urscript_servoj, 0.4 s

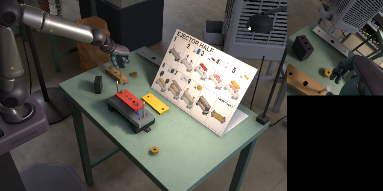R joints 26 12 13 108 18 22 -30, 545 -82 98, 5 0 -100, 100 1 5, 24, tips 15 27 124, 23 66 125, 7 66 125, -10 40 66, -22 40 59. Torso joints 555. Base. Camera -164 -1069 918, 50 58 -64, 76 -65 0
servoj([0.4621, 0.2045, 0.2239, 1.8921, 0.3218, 0.3906, -0.5213])
rq_move(190)
set_thumb([0.015, 0.027, 0.124])
set_index([0.023, 0.066, 0.125])
set_middle([0.007, 0.066, 0.125])
set_ring([-0.010, 0.040, 0.066])
set_little([-0.022, 0.040, 0.059])
set_torso([0.555])
set_base([0.000, 0.000, 0.0000])

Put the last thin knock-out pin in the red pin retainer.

servoj([0.4837, 0.2334, 0.2481, 1.9189, 0.3607, 0.3380, -0.5661])
rq_move(222)
set_thumb([0.015, 0.032, 0.124])
set_index([0.023, 0.059, 0.125])
set_middle([0.007, 0.057, 0.126])
set_base([0.000, 0.000, 0.0001])
